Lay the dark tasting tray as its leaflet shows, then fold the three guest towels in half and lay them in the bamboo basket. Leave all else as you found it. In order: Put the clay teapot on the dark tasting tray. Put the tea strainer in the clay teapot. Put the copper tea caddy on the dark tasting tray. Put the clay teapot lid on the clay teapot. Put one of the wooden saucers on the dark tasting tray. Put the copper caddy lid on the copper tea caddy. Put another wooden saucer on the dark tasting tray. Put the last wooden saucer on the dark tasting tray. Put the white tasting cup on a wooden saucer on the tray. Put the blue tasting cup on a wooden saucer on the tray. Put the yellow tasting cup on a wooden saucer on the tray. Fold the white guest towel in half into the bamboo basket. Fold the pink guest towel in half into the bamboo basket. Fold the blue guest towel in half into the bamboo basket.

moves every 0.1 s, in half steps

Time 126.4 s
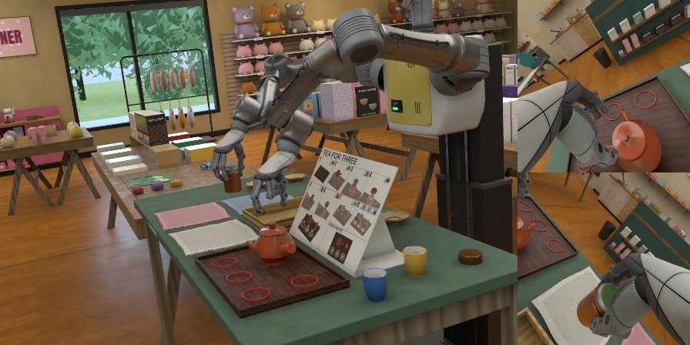C512 R465592695500600500424500435051t513516634i526582636m507585636r489578631e517514792 L495597618499600500580501560064t512489634i526409636m507409635r489457571e557493580

R516482419500490500500t497521496 L539426459500494500500t498511500i500490500m500490500
R516482421500490500500t497521496e466498445 L549438451500492500500t499507500
R517482423499490503500t497521496 L553444447500492500500
R519486422499490503500t497521496 L554448444499492498500
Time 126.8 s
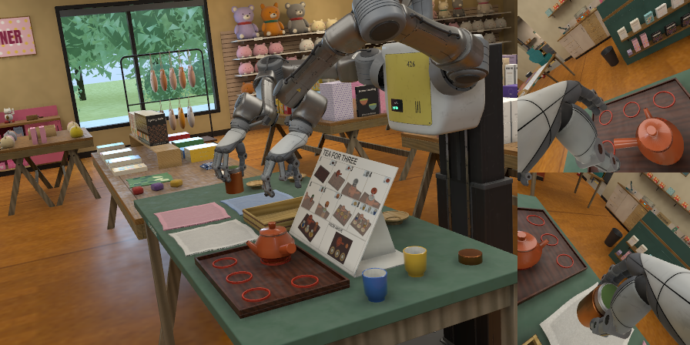C512 R468589678500600500429500429051t513516634i526582636m507585636r489578631e510515781 L505584607499600500576501564081t511498634i526401636m507401635r489457571e568482571

R524492424500490500500t497521496 L556450443499492498500
R526492424500490500500t497521496 L556450443501492497500
R529494425498492501500t497521496e475508437 L555450441501492497500e570466461
R531496426498492501500t497521496 L556450443499490498500
